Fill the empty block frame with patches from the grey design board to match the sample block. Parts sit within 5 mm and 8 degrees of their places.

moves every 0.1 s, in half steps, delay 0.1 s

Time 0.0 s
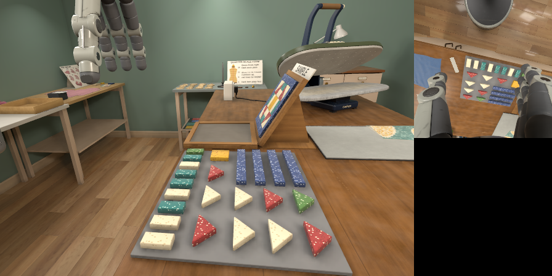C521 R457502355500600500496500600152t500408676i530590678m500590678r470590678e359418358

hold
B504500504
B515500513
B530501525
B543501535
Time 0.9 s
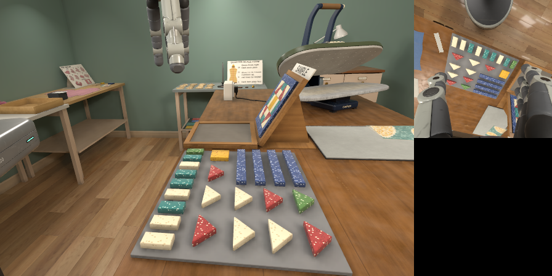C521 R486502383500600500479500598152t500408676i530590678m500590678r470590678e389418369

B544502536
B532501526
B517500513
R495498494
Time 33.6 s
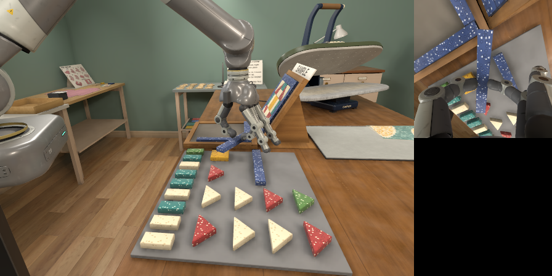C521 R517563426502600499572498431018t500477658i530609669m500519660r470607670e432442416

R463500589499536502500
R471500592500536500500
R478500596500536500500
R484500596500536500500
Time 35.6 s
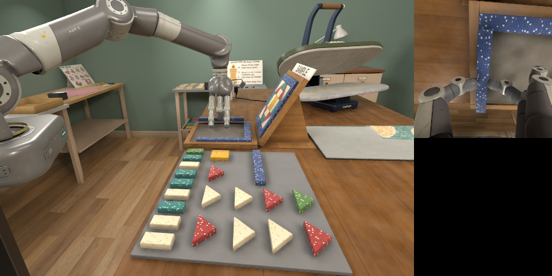C521 R510569497500600498487498401018t500477658i530609669m500519660r470607670e429475448

R501502498t500502499i500506495m500497499r500502499
R501506498500502500500i500507495r500503498
R501512498i500508494m500498499r500505497
R501516498t500501500i500508494r500505496
R500516500i500507495r500505496
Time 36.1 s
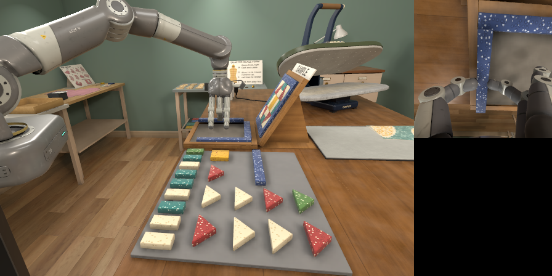C521 R510571497500600498486498401018t500478658i530613667m500519660r470610668e429476448

R500514500i500506495m500498500r500505497
R500510500m500499500r500505497
R498506499r500503498
Ri500499500
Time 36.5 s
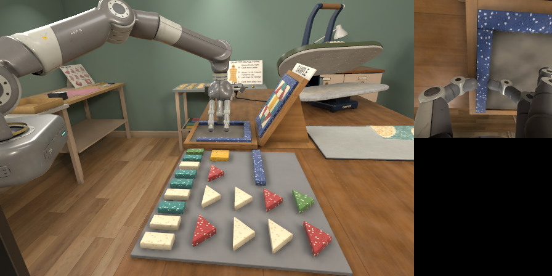C521 R510574497500600498486498401018t500477658i530619662m500518660r470617664e429477449

R500500500i500499500r500502498
hold
Ri500501499
hold
Rt500501500
Rt500499500i500499501m500501500r500499501
Rt500497500m500502500
Rm500503500
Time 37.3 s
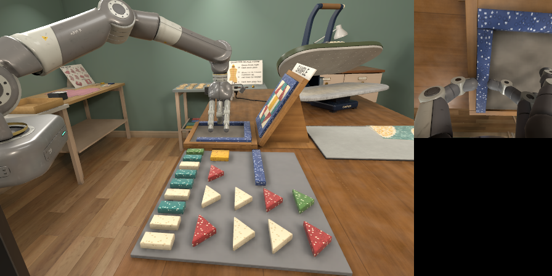C521 R510574497500600498486498401019t500477658i530618662m500519660r470618662e429477449

Rt500498500i500503498m500504500r500503498
Ri500505496r500505496
Ri500505496m500501500r500505496
R500498500i500504497
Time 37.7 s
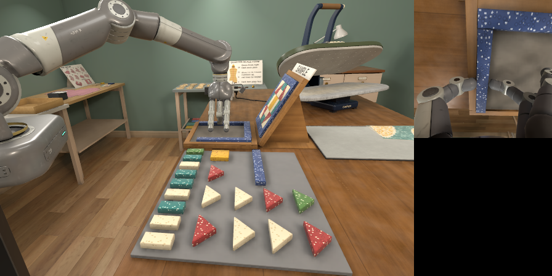C521 R510574497500600498486498401024t500475658i530622659m500523661r470622660e429477449

R500490500r500503497
R501478498i500501499r500502498
R499466496499498502500
R497464489499494502500r500503497
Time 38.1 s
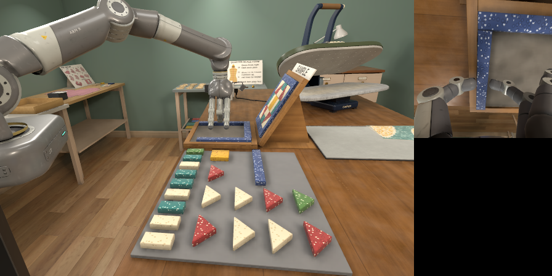C521 R510570496500600498487498401025t500475658i530623659m500522660r470622659e429475448

R498474474500488500500t500501500i500503497
R497486461500482500500i500505496
R498494447500474500500
R500498435500470500500i500503497
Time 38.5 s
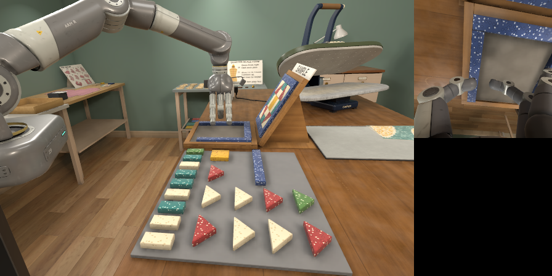C521 R510566490500600499498499400024t500475658i530623658m500522660r470622659e428469446

R502500427500466500500
R503500425500464500500
R505500424498464499500
R507498425497464501500
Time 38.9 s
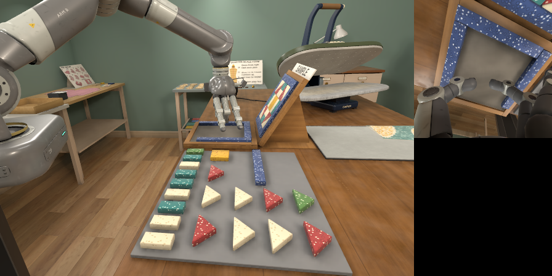C521 R511566472501600499528499404024t500475658i530625656m500522660r470622659e427457437

R511498426499464502500e510474469
R515500425500464500500e510476468
R515500425500464500500
R515498427500464500500
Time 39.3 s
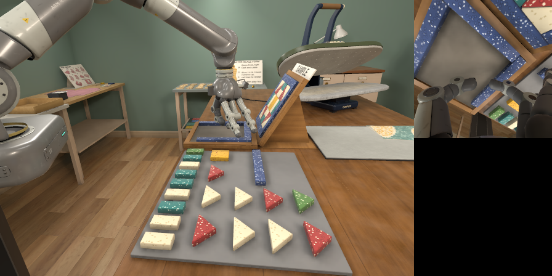C521 R513566456501600499554499416024t500476658i530625656m500522660r470622659e430451429

R519498426498464499500
R523500428498464499500
R523500428499466502500
R525500428500464500500
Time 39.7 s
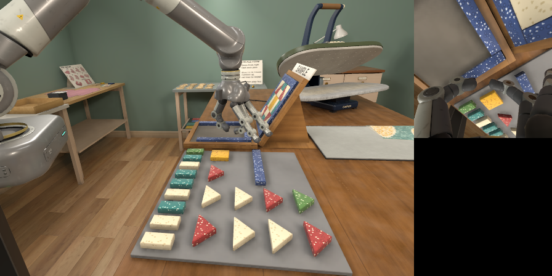C521 R518566439501600499575498434024t500476658i530625656m500522660r470622659e434447420

R527500429500464500500
R529500429500464500500
R531504430500464500500
R531508430500464500500
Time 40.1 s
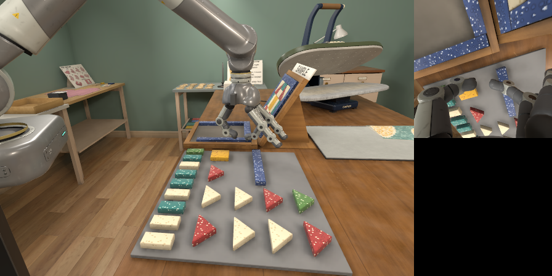C521 R524567424502600500591498458024t500476658i530625656m500522660r470622659e440446411

R531514436500466500500
R529518442500470500500
R523518453500476500500
R519514466500482500500
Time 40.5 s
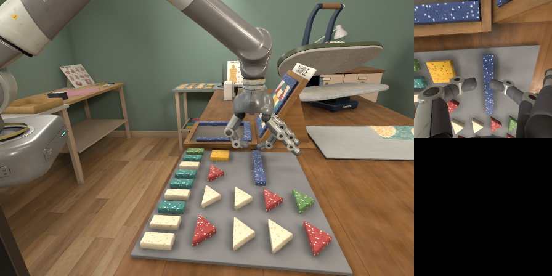C521 R530570411501600500598499480024t500476658i530625656m500522660r470622659e446448403

R514508477498488499500
R506506487498494499500
R502502494501498498500
R501500498
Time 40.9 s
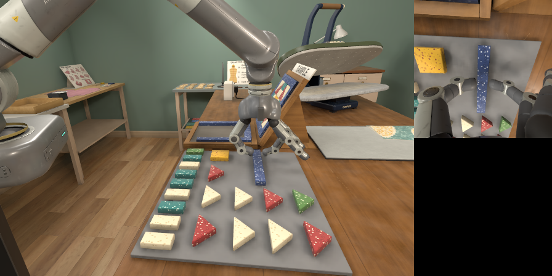C521 R532572408501600500599499486024t500476658i530625656m500522660r470622659e448449401

R500500500500500500500
hold
hold
hold
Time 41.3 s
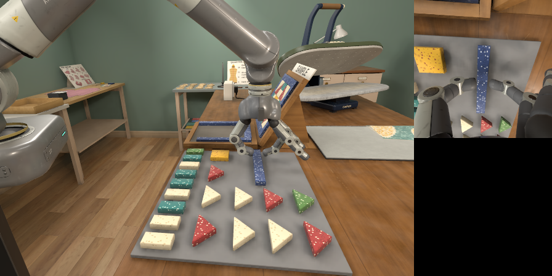C521 R532572408502600500599498486024t500476658i530625656m500522660r470622659e448449401

R499502489
R498506480
R495512475
R495514477
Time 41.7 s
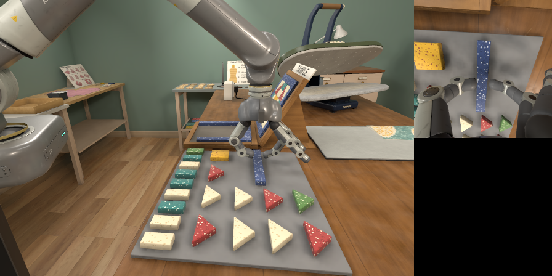C521 R531573404502600500599498486024t500476658i530625656m500522660r470622659e448449400

R498514485
R499512491
R499508496
R499504497
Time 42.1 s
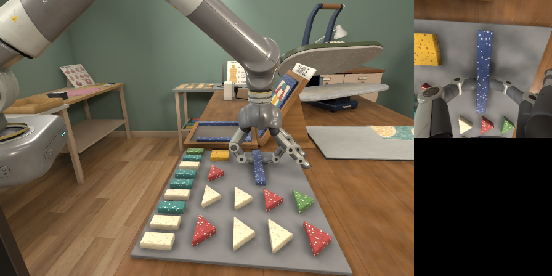C521 R531576402502600500599498486024t500476658i530625656m500522660r470622659e449450399

hold
R500500500
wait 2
Rt500504500m500495500r500502498
Rt500505500
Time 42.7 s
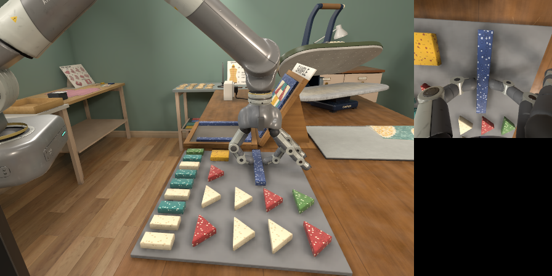C521 R531576402502600500599498486022t500476658i530625656m500522661r470622659e449450399

Rm500494500
Rt500501500m500498500r500503497
Rt500500499i500498502m500496498r500502498
Rt500501498i500493506m500496497r500499501
Rt500502498i500493506m500495497r500497502
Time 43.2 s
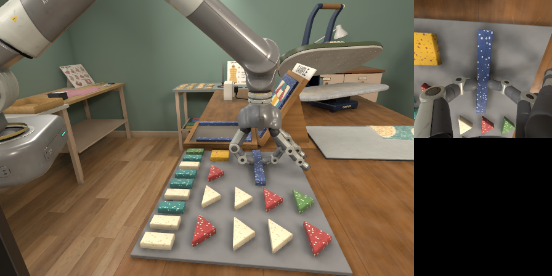C521 R531576402502600500599498486018t500478658i530623658m500519661r470620661e449450399

R500498500i500492506r500497503
R500494500i500492506r500497502
R500488500i500492506r500494504
R499480502i500492505
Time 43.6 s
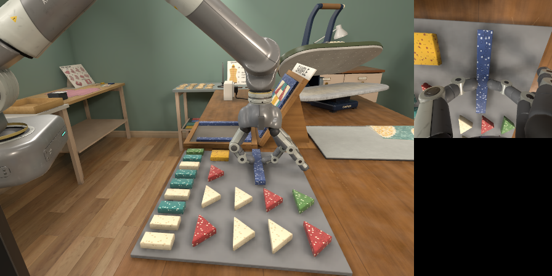C521 R531575402502600500599498486018t500478658i530613666m500518660r470615665e449449399

R494470505r500494504
R488462511i500497502r500494504
R476460524
R463464539
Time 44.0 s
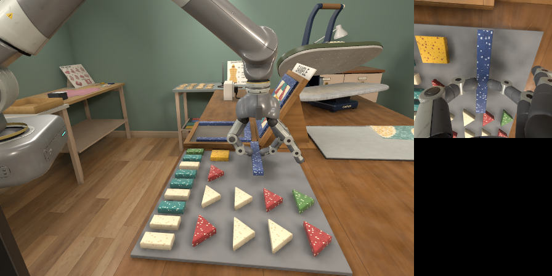C521 R528567404502600500599498486018t500478658i530608669m500518660r470608669e444444399

R448476557
R438488569
R434496578
R432498581
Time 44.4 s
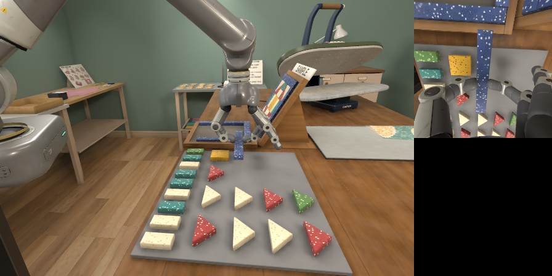C521 R516564419502600500599498486018t500478658i530608670m500518660r470608670e434438404

R432500583
R435500586
R438500590
R442500591
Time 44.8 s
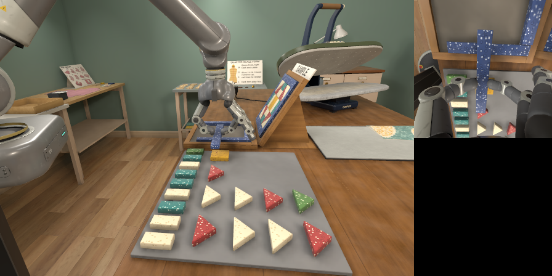C521 R501564438502600500599498486018t500478658i530608670m500518660r470607670e426435411

R447504594500498500500
R451508596
R458514592
R465518585
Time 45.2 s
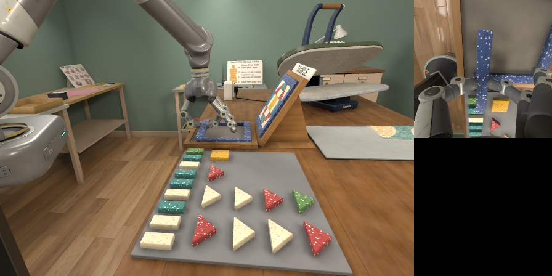C521 R490565459502600499599498487018t500478658i530608670m500518660r470607670e421437419

R476518570
R483516555e494518534
R489510536502500501500e495514523
R494506519
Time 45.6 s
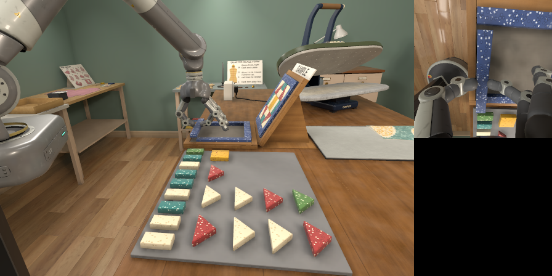C521 R486569472502600499599498487018t500478658i530608670m500518660r470607670e419441426

hold
R500500500
hold
hold
hold
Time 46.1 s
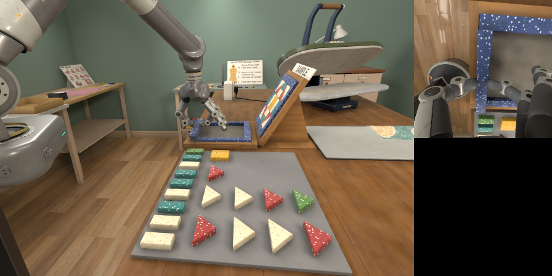C521 R486569473502600500599498487018t500478658i530608670m500518660r470607670e419442427

R500502500m500496499r500501499
R500506500t500502499i500502498m500497499r500503498
R500512500i500504497r500505497
R500516500i500506496r500505497
R500516500i500506496r500505497
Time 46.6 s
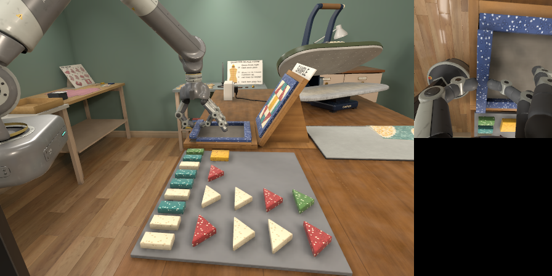C521 R486571473502600500599498487018t500478658i530610668m500518661r470611668e420443428

R500516500i500505497m500498499r500504497
R500510500i500504497r500504497
R500506500i500503498
Rt500501500i500502498r500503498
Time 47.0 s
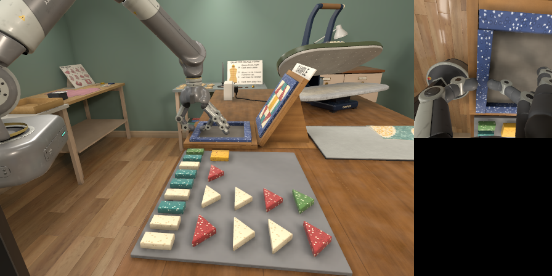C521 R486574473502600500599498487018t500478658i530616664m500519661r470616664e421444428

Rr500502498
Ri500501499
Rr500502498
Rr500501499
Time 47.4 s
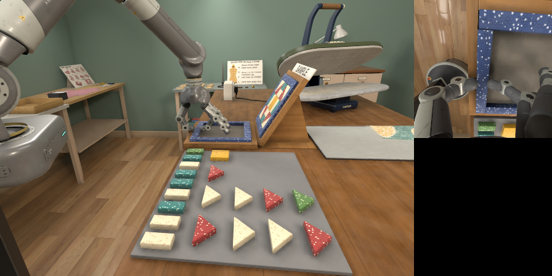C521 R486574473502600500599498487018t500478658i530618662m500518661r470619662e421444428

Rm500499500r500500501
Rt500499500i500499501m500501500
Rt500498500m500502500
hold
Rt500499500i500501499m500502500
R501498498i500504497r500503497
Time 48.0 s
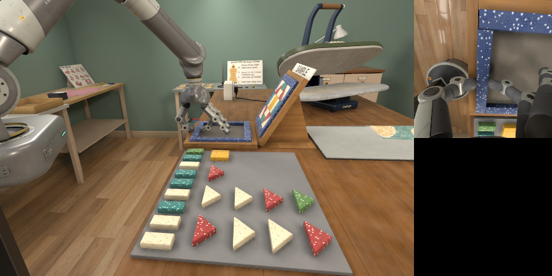C521 R486574473502600500599498487021t500476658i530618663m500520661r470618663e421444428

R501486498t500501500i500505496r500505496
R500470500i500505496r500505495
R500456500500502500500r500504497
R500450500499502502500i500502498
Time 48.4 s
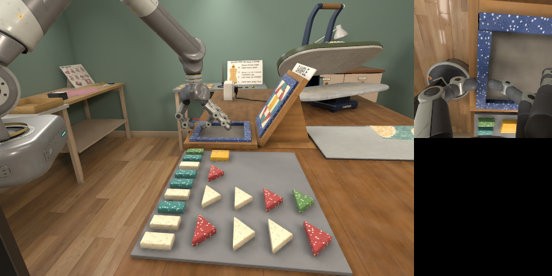C521 R486569473502600500599498486021t500477658i530624658m500521661r470623658e419441426

R500458500
R500472500499500502500i500501499r500500499
R500486500
R502494501501500503500r500501499
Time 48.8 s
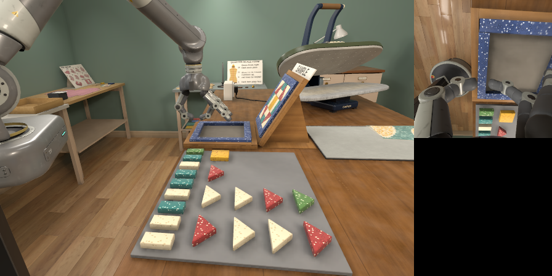C521 R486562473501600500599499486021t500477658i530625657m500521661r470623658e418439424

hold
hold
hold
Rt500492508m500508507
Rt500473518m500529517
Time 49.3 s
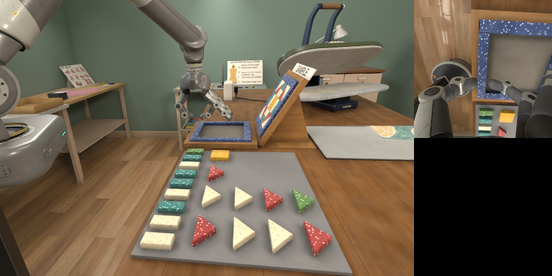C521 R486562473500600500599500486021t500477658i530625657m500521661r470625657e418439424

Rt500448520m500547519
Rt500445512m500554510
Rt500455501
Rm500524497
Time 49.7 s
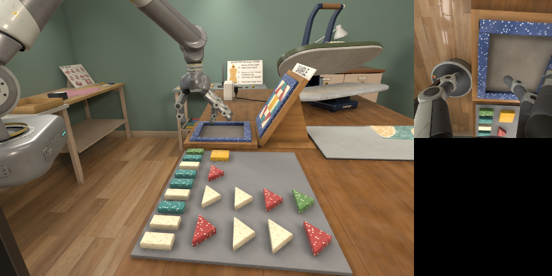C521 R486562473500600500599500486125t500426680i530625657m500574681r470625657e418439424

Rt500488496
Rt500495498
Rt500502499m500497499
R500490494t500510500m500488500
